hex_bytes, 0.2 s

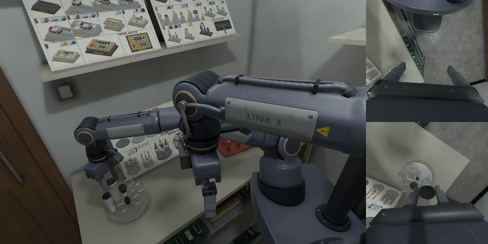R -303 517 481, 0 100 0, -39 0 -92, 42. L 16 351 295, 0 100 0, 11 0 -99, 110. Base. Camera 727, -4 51 86, 100 9 0

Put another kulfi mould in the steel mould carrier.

7FA7FB899800800800B58800800800800800800000800800800
